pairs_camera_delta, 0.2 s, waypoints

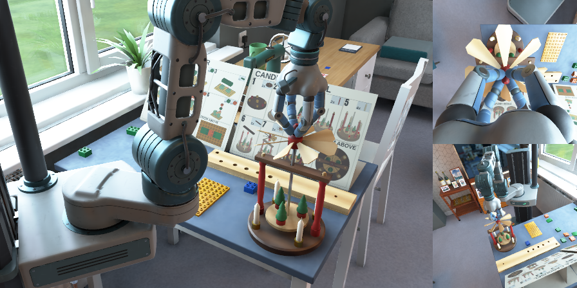R 186 -38 979, 0 87 49, -21 -48 85, 9, tips 0 -12 157, 14 0 157, 0 15 157, -14 0 157. Base. Camera 757, 0 -87 -50

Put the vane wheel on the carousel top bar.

position x=+0 y=+5 z=+2 grip=-9 thumb thumb_x=+0 thumb_y=+25 thumb_z=-17 index index_x=-38 index_y=+1 index_z=-31 middle middle_x=+0 middle_y=-39 middle_z=-30 ring ring_x=+37 ring_y=+1 ring_z=-29 | base forward=+0 left=+0 turn_left=+0.0
